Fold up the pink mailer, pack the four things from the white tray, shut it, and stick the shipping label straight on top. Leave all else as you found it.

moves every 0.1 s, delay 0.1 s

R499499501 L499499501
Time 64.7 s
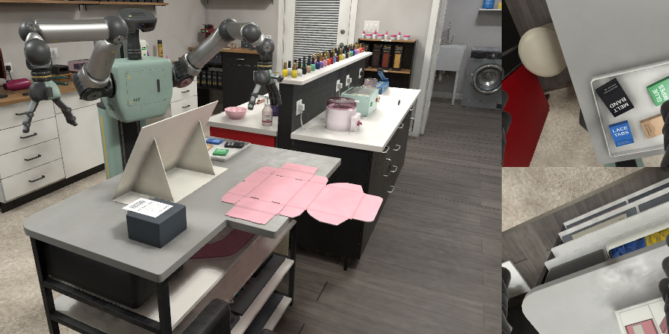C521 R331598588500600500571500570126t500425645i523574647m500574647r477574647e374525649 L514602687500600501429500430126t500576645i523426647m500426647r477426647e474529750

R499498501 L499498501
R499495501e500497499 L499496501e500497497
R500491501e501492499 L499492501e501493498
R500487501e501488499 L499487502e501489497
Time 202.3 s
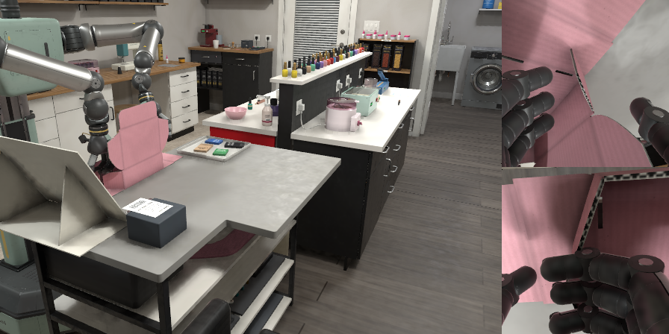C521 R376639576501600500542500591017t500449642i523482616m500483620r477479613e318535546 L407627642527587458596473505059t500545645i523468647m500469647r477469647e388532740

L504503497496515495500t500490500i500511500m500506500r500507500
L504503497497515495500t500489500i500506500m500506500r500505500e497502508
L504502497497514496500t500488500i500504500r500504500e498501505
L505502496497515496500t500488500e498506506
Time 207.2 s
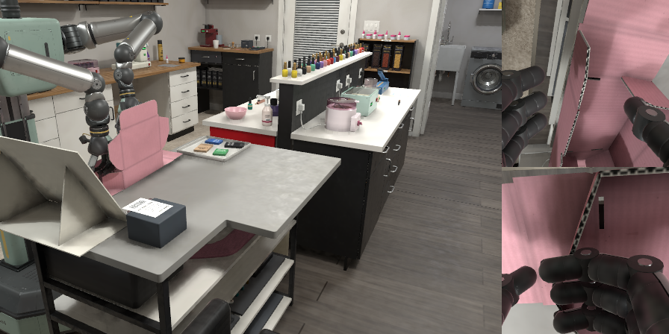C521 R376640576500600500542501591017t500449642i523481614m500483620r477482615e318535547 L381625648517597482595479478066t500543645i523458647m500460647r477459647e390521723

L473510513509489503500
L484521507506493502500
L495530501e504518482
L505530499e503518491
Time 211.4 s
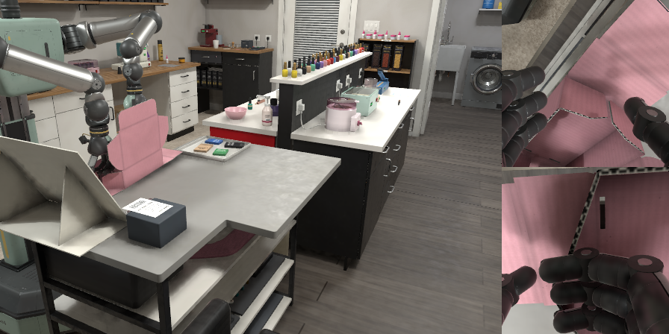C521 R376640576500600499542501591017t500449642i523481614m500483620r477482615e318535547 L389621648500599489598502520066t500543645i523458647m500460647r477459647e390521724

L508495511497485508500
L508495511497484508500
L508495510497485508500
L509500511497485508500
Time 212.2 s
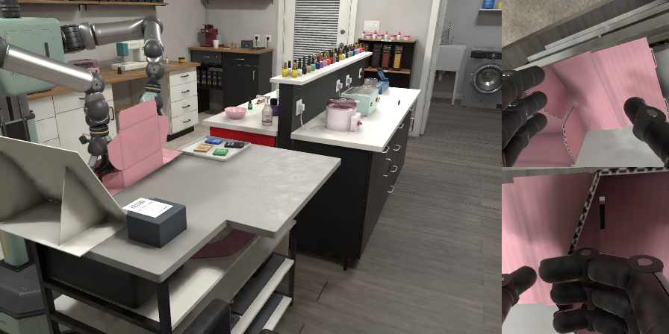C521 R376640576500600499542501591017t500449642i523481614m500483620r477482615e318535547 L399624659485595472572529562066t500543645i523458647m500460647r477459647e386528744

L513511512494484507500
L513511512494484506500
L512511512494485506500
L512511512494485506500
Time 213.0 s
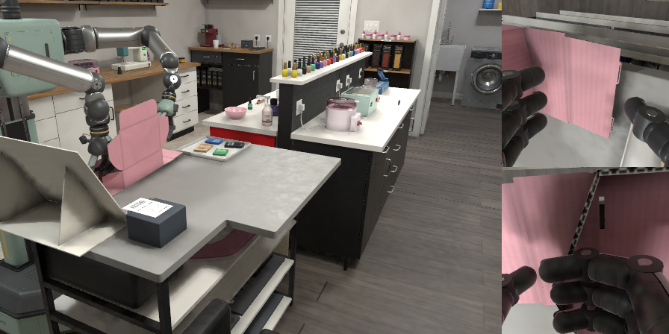C521 R376640576500600499542501591017t500449642i523481614m500483620r477482615e318535547 L407631666485588455542547578066t500543645i523458647m500460647r477459647e380538757

hold
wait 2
L499499498
hold
hold
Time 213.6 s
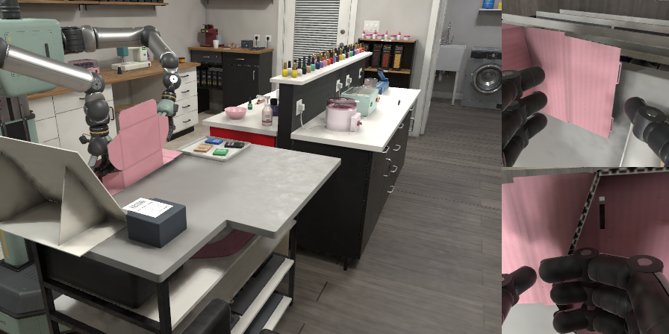C521 R376640576500600499542501591017t500449642i523481614m500483620r477482615e318535547 L407631666485588455542547578066t500543645i523458647m500460647r477459647e380538757

hold
L497496490506500498500t500497500i500503500m500503500r500503500
L495492481513499496500t500493500i500507500m500507500r500507500
Ri500501504r500501504 L494490477516499495500t500490500i500510500m500510500r500510500
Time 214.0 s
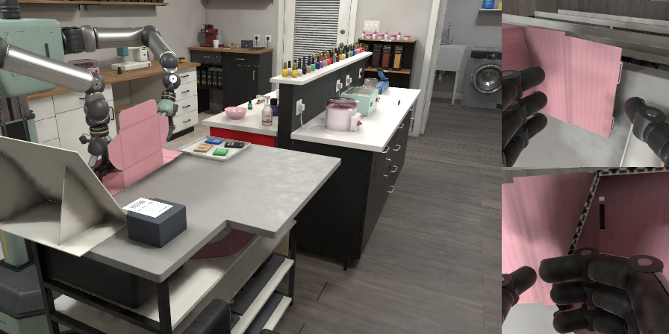C521 R376640576500600499542501591017t500449642i523483616m500483620r477482614e318535547 L406629663487592463543539582062t500541645i523461647m500462647r477461647e383536751

Ri500500504 L494490477516499495500t500488500i500512500m500512500r500512500
Rr500503505 L495491478516499495500t500498500i500501500m500501500r500501500e517481449
Ri500502505r500505507 L495491479516499495500t500490498i500505499m500505499r500505499
Ri500505506r500507508 L495491479515499495500t500498500i500502500m500502500r500502500
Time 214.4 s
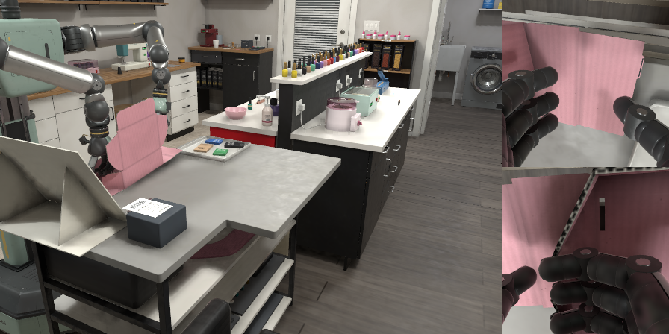C521 R376641576500600499542501591017t500449642i523480616m500483620r477480613e318535547 L405626655494598483543518588046t500533645i523468647m500469647r477469647e390528731

Ri500507508 L494493478514499495500t500495500i500505500m500505500r500505500
Ri500508508 L493497472510500496500t500498500i500501500m500501500r500501500
L492503466t500489498i500505499m500505499r500505499
L492506464t500499500i500501500m500501500r500501500
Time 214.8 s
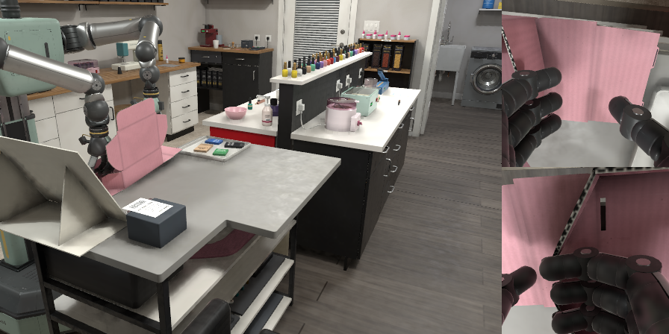C521 R376640576500600499542501591017t500449642i523482617m500483620r477482614e318535547 L403624644500600500543500590038t500529645i523472647m500473647r477472647e392526709

L492506467t500495499i500504500m500504500r500504500
L494504479t500503501i500500501m500499500r500500501
Lt500503501m500499500
Li500499500r500499500
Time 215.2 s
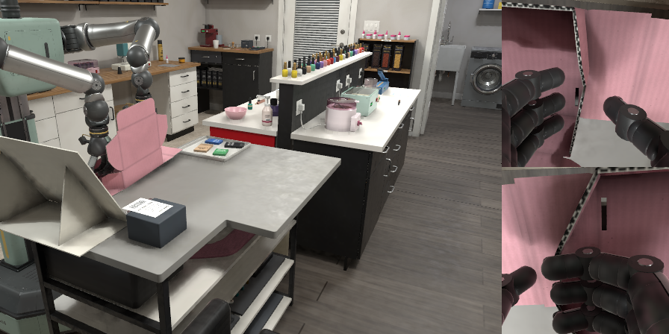C521 R376640576500600499542501591017t500449642i523482617m500483620r477482614e318535547 L400627632500600500543500590032t500525644i523474647m500475646r477475647e392528700

hold
hold
hold
hold
L500500501
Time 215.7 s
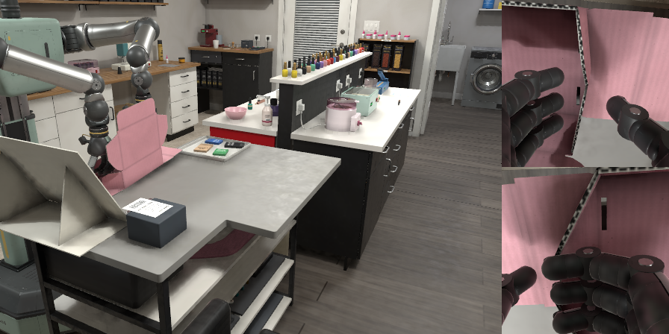C521 R376640576500600499542501591017t500449642i523482617m500483620r477482614e318535547 L400627632500600500543500590036t500527645i523474647m500474646r477474647e392528700

hold
L500500501
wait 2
Lt500519501i500505502m500505502r500506502
Lt500520501i500512497m500512497r500512497
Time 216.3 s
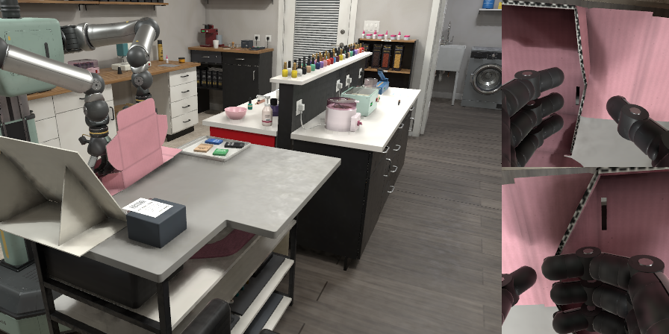C521 R376640576500600499542501591017t500449642i523482617m500483620r477482614e318535547 L400627633500600500543500590036t500528645i523474647m500474646r477474647e392528701

Lt500519500i500512496m500512496r500512496
Lt500513499i500512496m500512496r500512496
Li500512495m500512495r500512495
Li500512495m500512495r500512495
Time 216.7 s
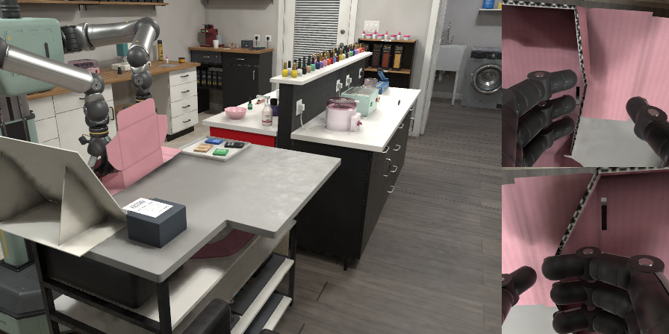C521 R376640576500600499542501591017t500449642i523482617m500483620r477482614e318535547 L400627633500600500543500590043t500548646i523487643m500487643r477487644e392528701

Li500511495m500511495r500511495
Li500511494m500511494r500511494
Li500511494m500511494r500511494
Li500510493m500510493r500510493
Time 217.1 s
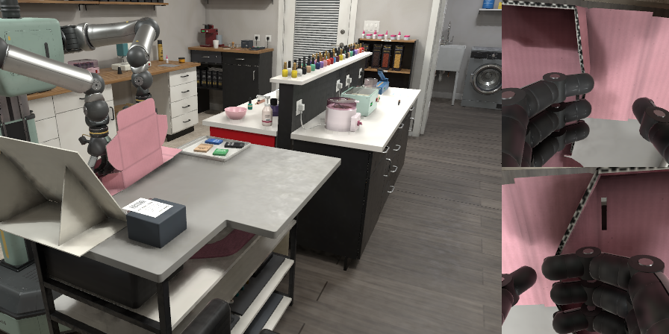C521 R376640576500600499542501591017t500449642i523482617m500483620r477482614e318535547 L400627633500600500543500590032t500550645i523500637m500501637r477501637e392528701

Li500510493m500510493r500510493
Li500508493m500508493r500508494
L499501500i500506494m500506494r500506494
L499510499i500504495m500504495r500503495e500505495
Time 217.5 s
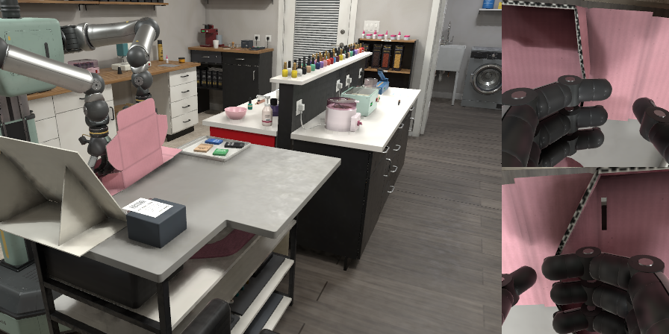C521 R376640576500600499542501591017t500449642i523482617m500483620r477482614e318535547 L400627633500600500544500590021t500551645i523512628m500512628r477513629e392528701

L499520499i500503495m500503495r500502496e500509492
L499522500i500502496r500501496
L500518501r500501497
L501516503
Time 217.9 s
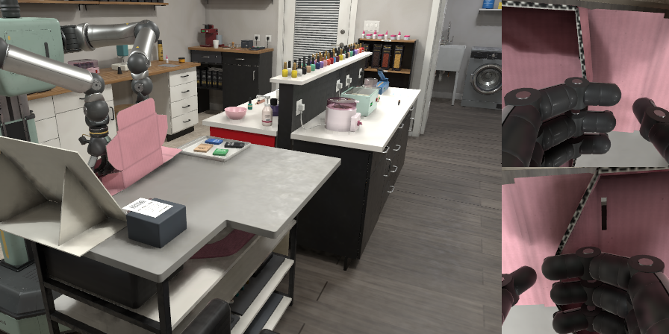C521 R376640576500600499542501591017t500449642i523483617m500483620r477482614e318535547 L400634632500600500544500590018t500551645i523515623m500515624r477515624e392532699

R498505502 L501515503r500501499
L501513502r500500499
L500511501
Li500499502r500497503
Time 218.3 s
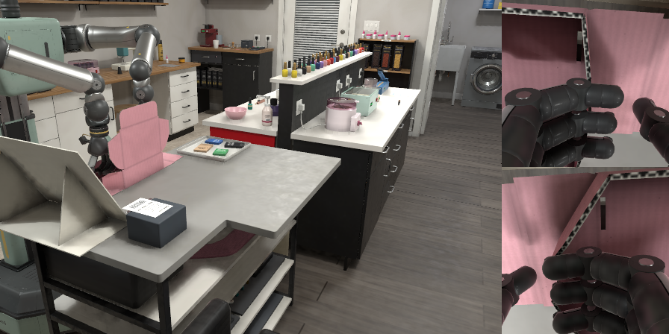C521 R376640576500600499542501591017t500449642i523483617m500483620r477482614e318535547 L400639633500600500543500590018t500551645i523517620m500515623r477518619e392535698

L501508502i500498505r500495507
Ri500500502r500500504 Li500497505r500493508
Ri500500504 L501508503i500496506r500492508
Lt500492499i500494506r500492508
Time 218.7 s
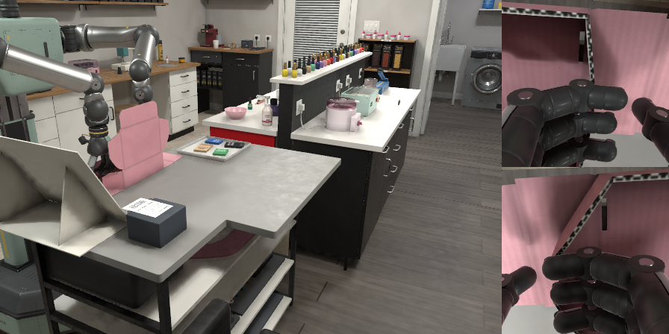C521 R376640576500600499542501591017t500449642i523482616m500483620r477481614e318535547 L400639632500600500543500590017t500550645i523517620m500515623r477518619e392535698

Ri500503505r500503505 Lt500480500i500493507r500491508
Ri500506507r500506507 Lt500480500i500492507
Ri500508508r500507508 Lt500480499i500492507
Lt500480498i500493507
